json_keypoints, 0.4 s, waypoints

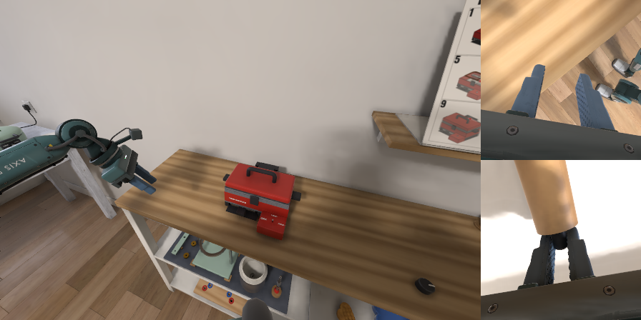R 521 -765 112, 96 -22 -15, 23 97 1, 15. L 484 296 157, 19 -45 -87, -92 -39 0, 36. Base. Head 4 36. Camera 117 7 522, 81 6 -58, 7 -100 0
{"right": {"points": [405.0, -738.0, 129.3, 516.6, -781.7, 111.4, 524.5, -747.8, 111.8]}, "left": {"points": [461.4, 350.3, 261.1, 458.8, 285.1, 156.6, 510.0, 306.8, 156.6]}, "base": [0.0, 0.0, 0.000], "head": [0.073, 0.621]}

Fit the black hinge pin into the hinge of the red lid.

{"right": {"points": [405.0, -738.0, 142.3, 518.3, -774.8, 124.5, 522.9, -754.9, 124.7]}, "left": {"points": [461.5, 350.2, 261.1, 458.9, 285.1, 156.6, 510.1, 306.8, 156.6]}, "base": [0.0, -0.3, 0.000], "head": [0.073, 0.624]}
